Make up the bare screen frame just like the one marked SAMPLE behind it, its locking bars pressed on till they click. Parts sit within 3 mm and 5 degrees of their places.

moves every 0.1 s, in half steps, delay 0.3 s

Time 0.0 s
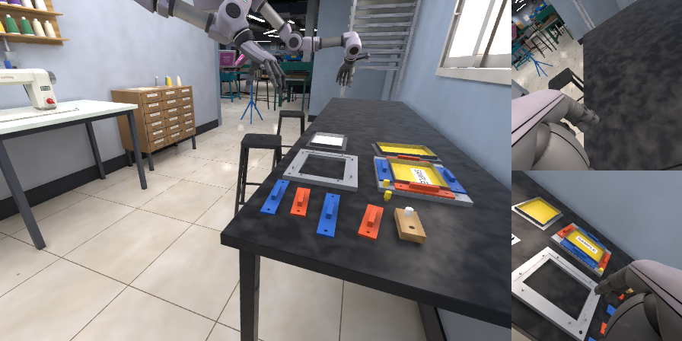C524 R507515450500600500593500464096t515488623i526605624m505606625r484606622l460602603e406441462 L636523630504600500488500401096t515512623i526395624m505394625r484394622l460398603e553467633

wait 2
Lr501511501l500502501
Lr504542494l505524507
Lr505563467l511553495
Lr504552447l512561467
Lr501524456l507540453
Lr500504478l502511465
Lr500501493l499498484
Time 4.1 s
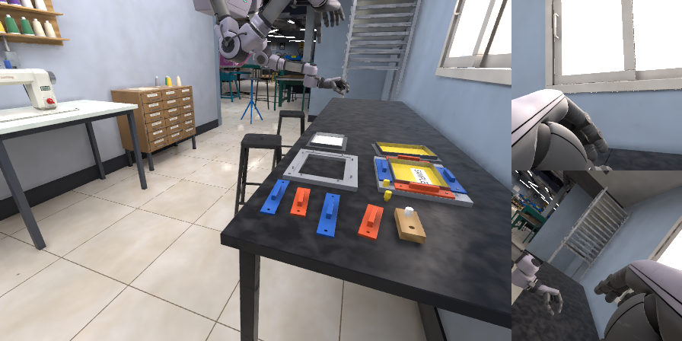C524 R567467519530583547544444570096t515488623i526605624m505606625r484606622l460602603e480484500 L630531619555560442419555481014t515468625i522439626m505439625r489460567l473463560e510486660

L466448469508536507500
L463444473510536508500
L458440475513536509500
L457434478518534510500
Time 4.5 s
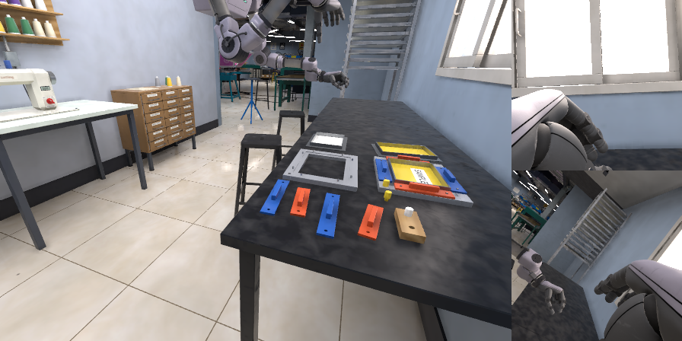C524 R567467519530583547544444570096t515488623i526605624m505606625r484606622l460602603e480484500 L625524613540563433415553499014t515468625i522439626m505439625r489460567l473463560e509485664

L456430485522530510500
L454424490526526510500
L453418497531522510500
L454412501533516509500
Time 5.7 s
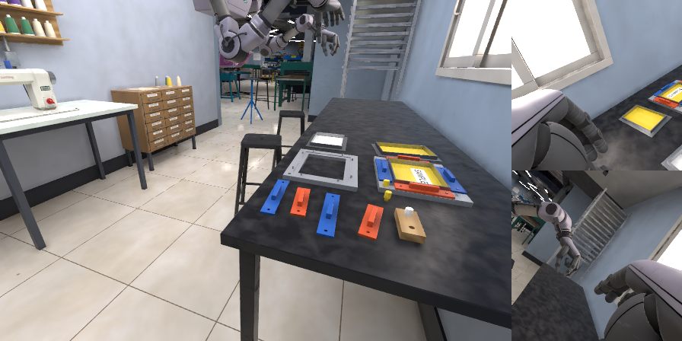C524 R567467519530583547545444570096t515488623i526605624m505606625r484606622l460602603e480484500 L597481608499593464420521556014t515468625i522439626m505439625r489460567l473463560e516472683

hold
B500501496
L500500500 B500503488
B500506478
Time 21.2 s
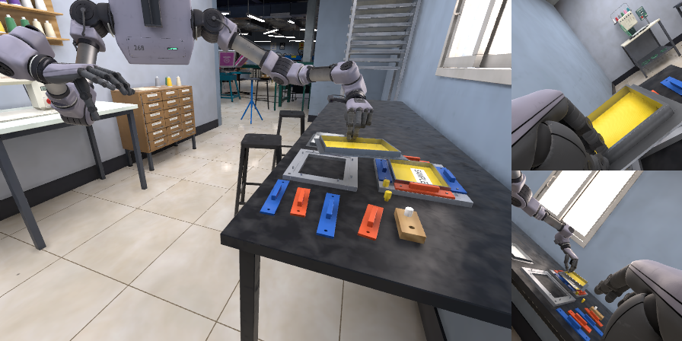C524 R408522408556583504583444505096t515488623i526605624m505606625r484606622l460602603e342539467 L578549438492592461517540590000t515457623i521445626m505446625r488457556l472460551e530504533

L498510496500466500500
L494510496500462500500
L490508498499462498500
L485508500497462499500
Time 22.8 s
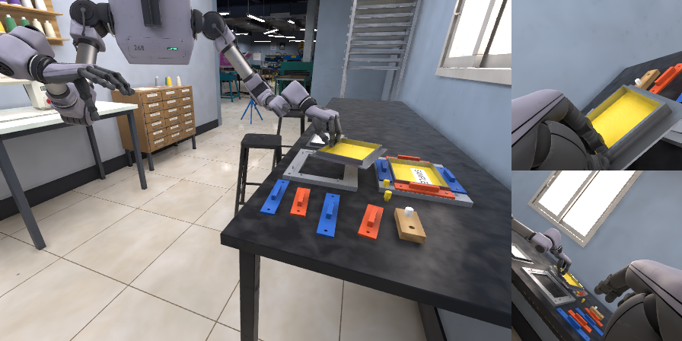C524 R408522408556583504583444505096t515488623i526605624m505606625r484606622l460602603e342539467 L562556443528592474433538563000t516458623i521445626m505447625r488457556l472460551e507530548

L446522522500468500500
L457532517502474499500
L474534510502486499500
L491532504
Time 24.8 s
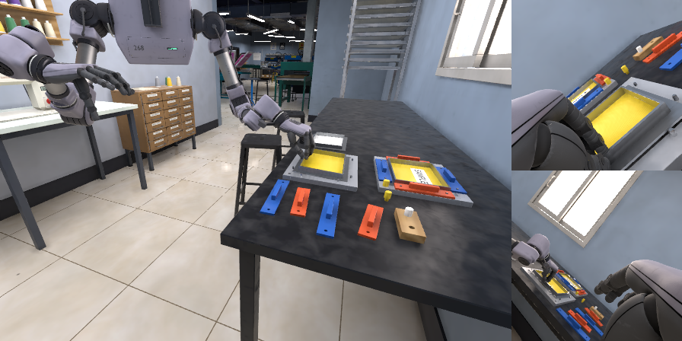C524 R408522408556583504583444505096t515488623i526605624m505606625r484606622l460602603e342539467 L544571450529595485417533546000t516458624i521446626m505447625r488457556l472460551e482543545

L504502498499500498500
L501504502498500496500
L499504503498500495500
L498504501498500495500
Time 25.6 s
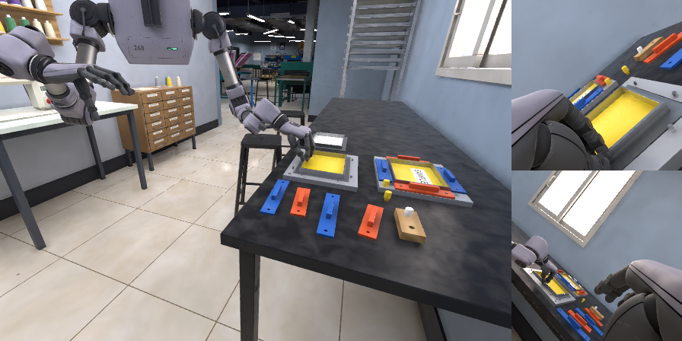C524 R408522408556583504583444505096t515488623i526605624m505606625r484606622l460602603e342539467 L545572450532593484418536545000t516458624i521446626m505447625r488457556l472460551e482544545

L500498500t500501500i500499500m500499500
L500494500
L500488500t500501500
L500482500t500500499i500500499m500500499
L500474500t500502499i500498499m500498499
L499464498t500506499i501494499m500493499r500501503l500501502
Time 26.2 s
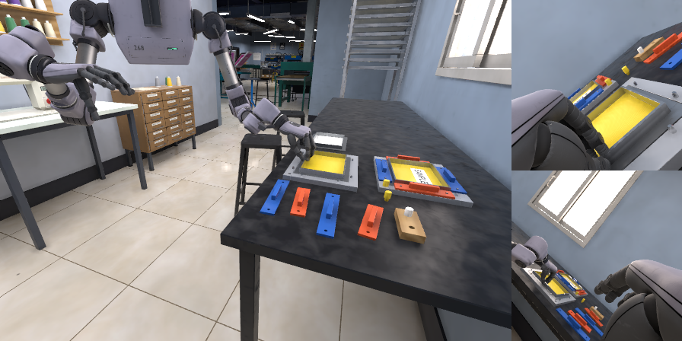C524 R408522408556583504583444505096t515488623i526605624m505606625r484606622l460602603e342539467 L545572450532593484418536545000t516460624i521443626m505445626r488457556l472460551e482544545

L493456485505508496500t500509500i501492500m500490500r500502506l501502505
L485456472507516492500t500511501i501491500m500489501r500503507l501503506
L476468456511524491500t499511501i501491500m500489501r500501506l500501505
L472484447515528489500t499511501i501490500m500490500r500500504l500500504
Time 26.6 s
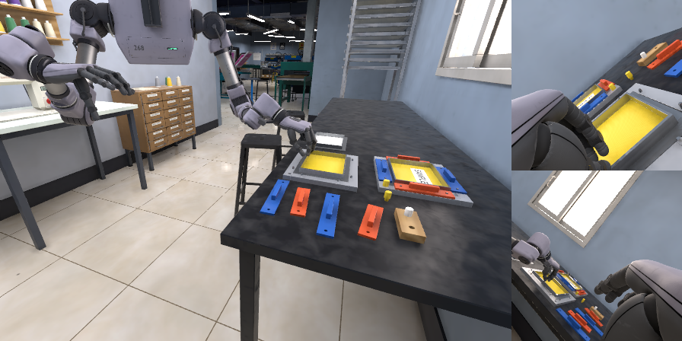C524 R408522408556583504583444505096t515488623i526605624m505606625r484606622l460602603e342539467 L545566450532593484418536545006t516463623i521441625m505443625r488458556l472460551e483543545

L470494443516530486500t500511500i501490500m500489500r500500503
L470496443514532487500t500511500i501489500m500489500
L470498443514532487500t500511500i501489500m500489500l500500501
L471498445514532487500t500512500i501489500m500489500
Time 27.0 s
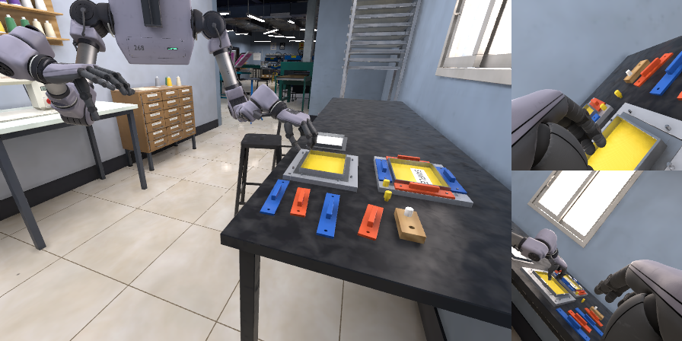C524 R408522408556583504583444505096t515488623i526605624m505606625r484606622l460602603e342539467 L541560441536592486429537560031t515476624i523430625m505429625r489460564l473462558e480545538

L469498446514532487500t500512500i501489500m500489500
L471498445514532487500t500510500i501491500m500491500
L471498445513532485500m500495500
L470498443514532487500
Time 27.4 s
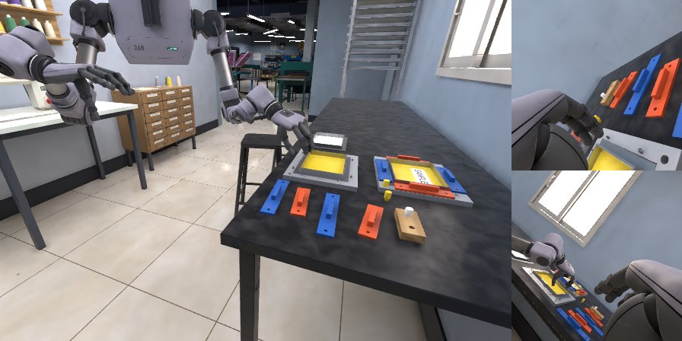C524 R408522408556583504583444505096t515488623i526605624m505606625r484606622l460602603e342539467 L535559429542590487449535579058t515489624i524416626m505415625r489460566l473462559e474546527

L468498444514532487500
L471498445514530487500
L471498445514532487500
L471498445516532486500
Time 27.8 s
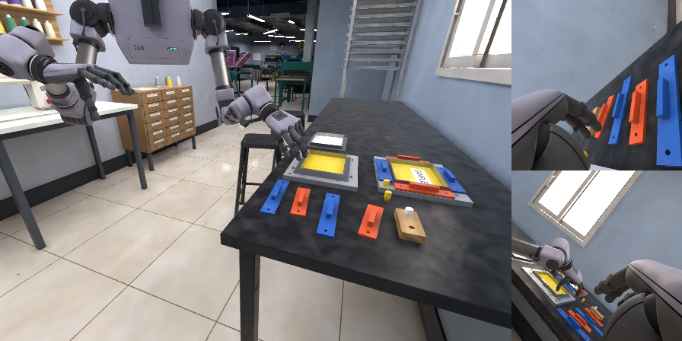C524 R408522408556583504583444505096t515488623i526605624m505606625r484606622l460602603e342539467 L529558417548587486473530591077t515499624i525407626m505407625r489460566l473462560e469545517

L472498447516532486500
L469500446514532487500
L474506452512528488500
L477514460511524491500
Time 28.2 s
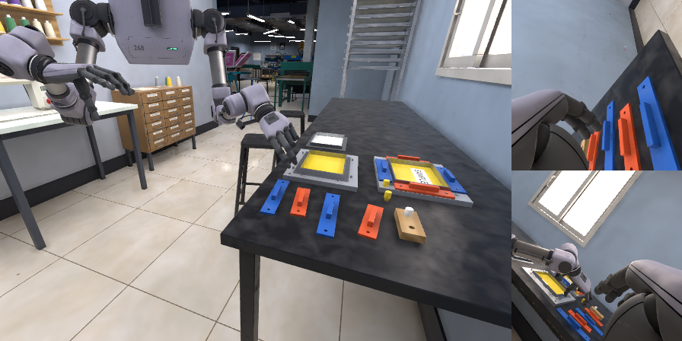C524 R408522408556583504583444505096t515488623i526605624m505606625r484606622l460602603e342539467 L523558406553584484497521598077t515500624i525407626m505407625r489460566l473462560e466543507

L485522472508516494500
L491526484503508497500
L496520495
L500508500500502500500
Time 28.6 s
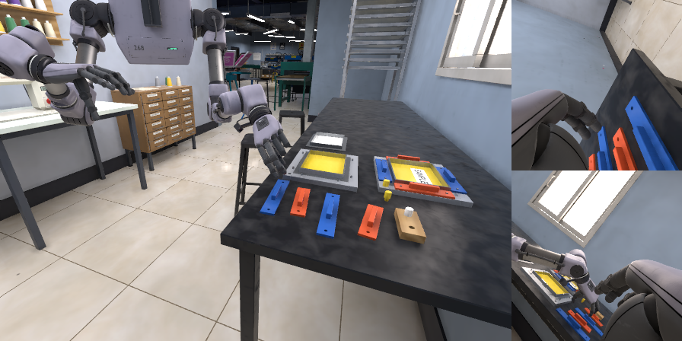C524 R408522408556583504583444505096t515488623i526605624m505606625r484606622l460602603e342539467 L518559396556581481517511598077t515500624i525407626m505407625r489460566l473462560e463539498

hold
hold
hold
Lt500501500i500498500m500506499
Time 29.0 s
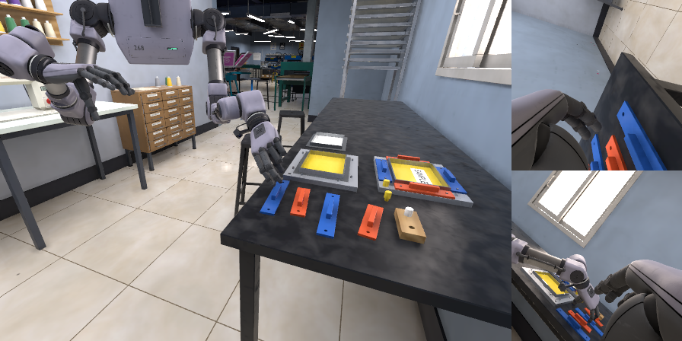C524 R408522408556583504583444505096t515488623i526605624m505606625r484606622l460602603e342539467 L516563393557580480523508597077t515500624i525407626m505407625r489460566l473462560e463539497

Lt500505500i500494500m500523491
Lt500509500i501490500m500544470
Lt500511499i501490499m500541455
hold
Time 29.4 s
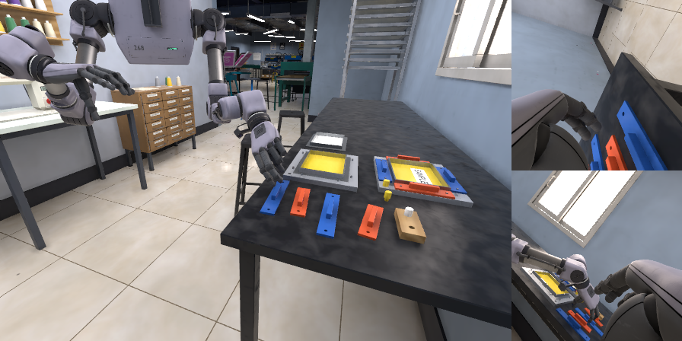C524 R408522408556583504583444505096t515488623i526605624m505606625r484606622l460602603e342539467 L516563393557580480523508597077t515500624i525406626m505411625r489460566l473462560e463539497

hold
Lm500502493
Lm500500495
L500504500t501494501i500502500m500500496
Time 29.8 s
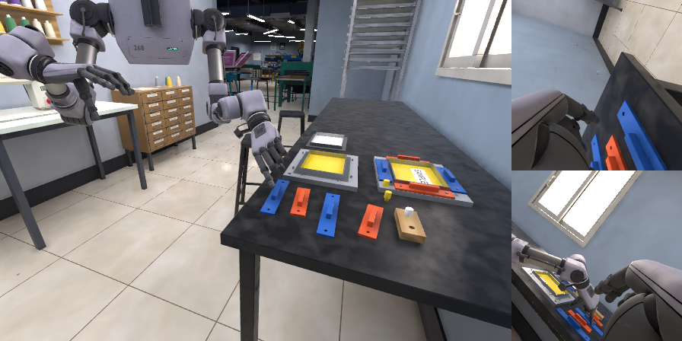C524 R408522408556583504583444505096t515488623i526605624m505606625r484606622l460602603e342539467 L517563393557580480523508597070t515511623i526396625m505455583r489460566l473462560e463539497

L498518501t500491501i499505501
L498532501t500491501i499508501
L498540501t500494500i499507500
L498542501t500496500i499505500
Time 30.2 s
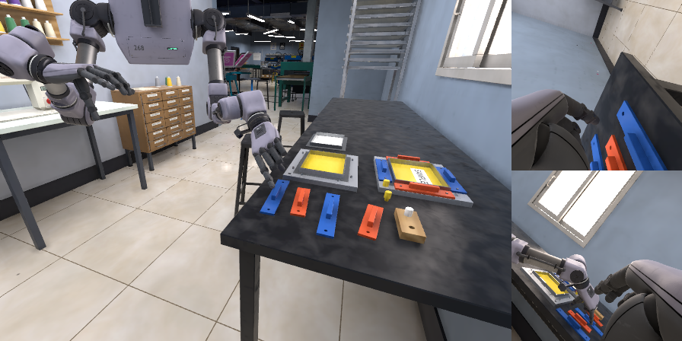C524 R408522408556583504583444505096t515488623i526605624m505606625r484606622l460602603e342539467 L517563393557580480523508597069t515511623i526396625m505456575r489460566l473462560e463539497

L500532500i500505500
L500522500t500490501i499510501m500500499r500500499l500500499
L500510500t500499500i500503500m500500499r500500501l500501500
Lm500500501r500500501l500500501
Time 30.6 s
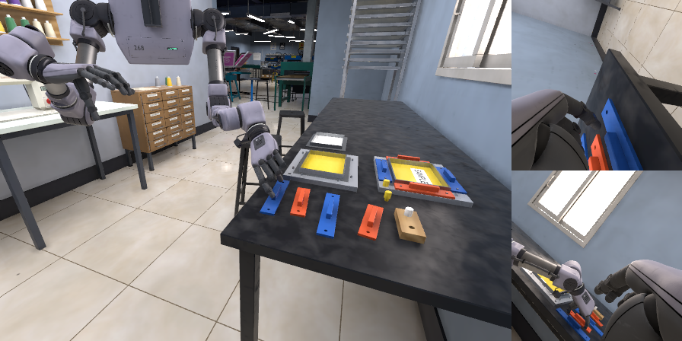C524 R408522408556583504583444505096t515488623i526605624m505606625r484606622l460602603e342539467 L516571393557580480523508597055t515501624i525405625m505456574r489460566l473462560e463539498

Lm500500501r500500501l500500501
Li500498500
Lt500498500i500502500
Lt500494500i499505500
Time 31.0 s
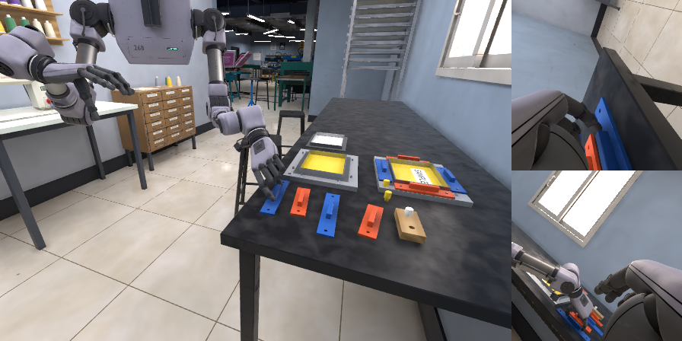C524 R408522408556583504583444505096t515488623i526605624m505606625r484606622l460602603e342539467 L516574393557580480523508597050t515498624i524409626m505457574r489460567l473463560e463539499

L502502499
Lt500495500i500505500
Lt500499500i500502500
Lt501488500i499512500m500500498r500500498l500500498
Lt501477499i498523498m500500497r500500497l500500497
Lt502469496i498529495m500500497
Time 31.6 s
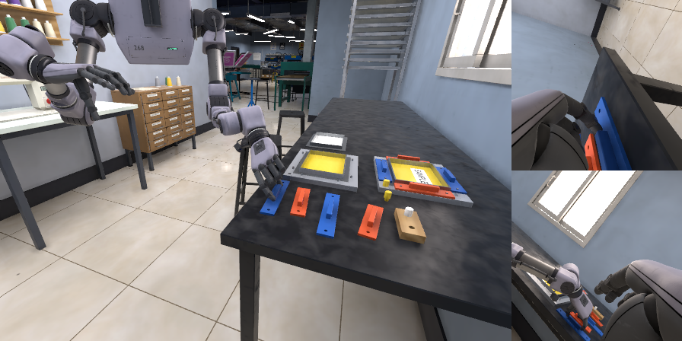C524 R408522408556583504583444505096t515488623i526605624m505606625r484606622l460602603e342539467 L516574393557580480523508597045t515494624i524413626m505457575r489460567l473463560e463539498

L500498500m500500497r500500497l500500497
L500482500t504470496i498529495m500500497r500500497
L498464501m500500497l500500498
L499450498m500500497r500500497l500500498
L499448498
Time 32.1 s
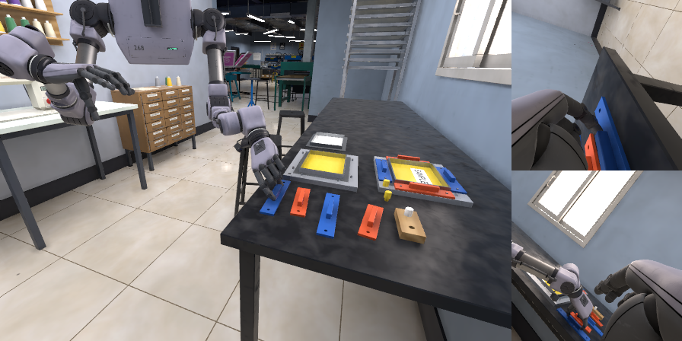C524 R408522408556583504583444505096t515488623i526605624m505606625r484606622l460602603e342539467 L516574393557580480523508597042t513493624i524415626m505456572r489460564l473463557e463539498

L500454500m500500497r500499497l500499498
L500470500
L500486500t505470496m500500497r500499498l500499498
hold
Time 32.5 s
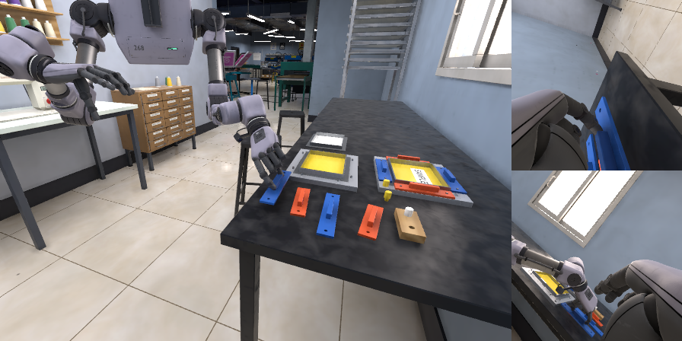C524 R408522408556583504583444505096t515488623i526605624m505606625r484606622l460602603e342539467 L516566393557580480523508597042t513493624i524415626m505456568r489460560l473462555e463539497

Lt506469496m500499498r500499498l500499498
hold
L502498504
L511498524
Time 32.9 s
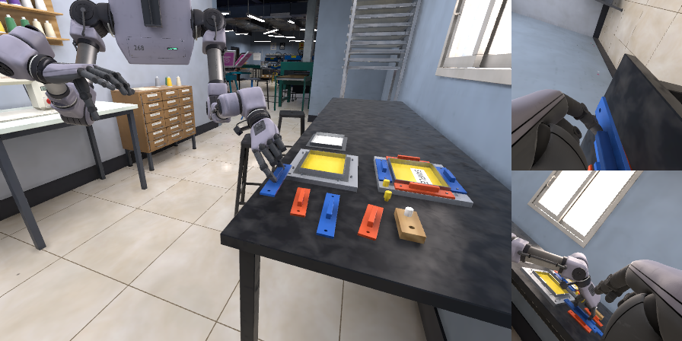C524 R408522408556583504583444505096t515488623i526605624m505606625r484606622l460602603e342539467 L516561393557580480523508597042t513493624i524415626m505456564r488459557l473461552e463538497

L522498549
L533498577
L542498597
L547498608501502502500
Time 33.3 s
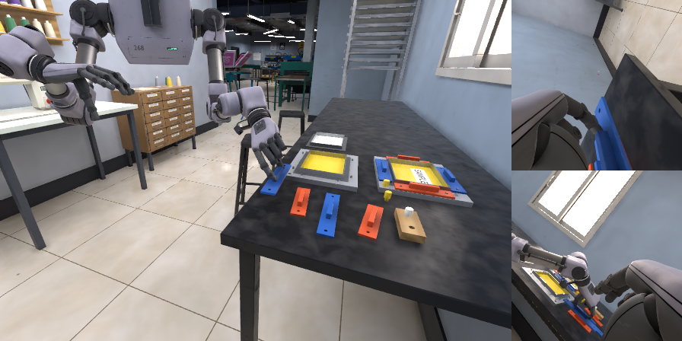C524 R408522408556583504583444505096t515488623i526605624m505606625r484606622l460602603e342539467 L517560395557580480523508597043t515493625i524415626m505455563r488458556l472461551e464539498

L546498606
L546496606
L546496606
L545498605
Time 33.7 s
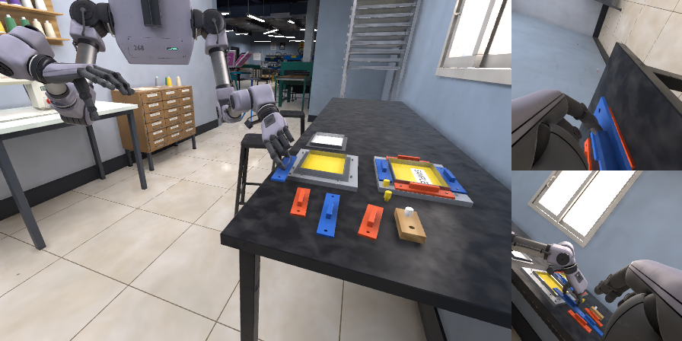C524 R408522408556583504583444505096t515488623i526605624m505606625r484606622l460602603e342539467 L525560414556580480523508597043t515493625i524415626m505455563r488458556l472461551e473544516

L544500603501502502500
L538510588
L529522568
L516532539498500501500
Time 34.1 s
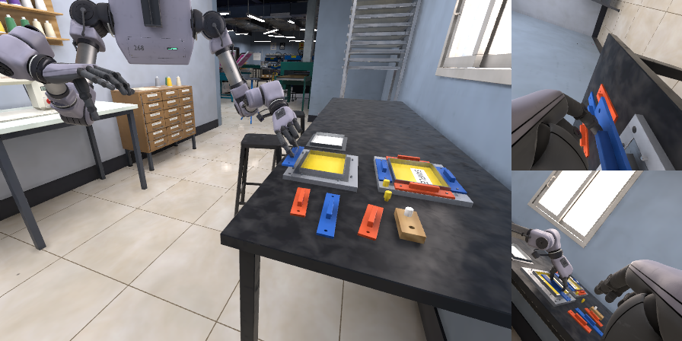C524 R408522408556583504583444505096t515488623i526605624m505606625r484606622l460602603e342539467 L534559437556580479524508597043t515493625i524415626m505455563r488458556l472461551e491540544

L507532515
L501520502500500500500
hold
hold
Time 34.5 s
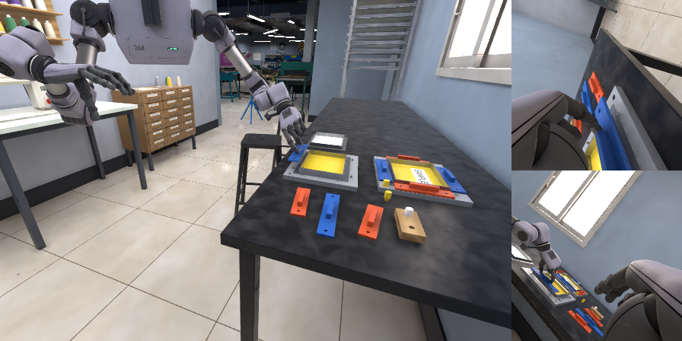C524 R408522408556583504583444505096t515488623i526605624m505606625r484606622l460602603e342539467 L540563452555581479525509596043t515493625i524415626m505455563r488458556l472461551e505526564

hold
L500504500501502497500
L499510498503502497500
L500510500
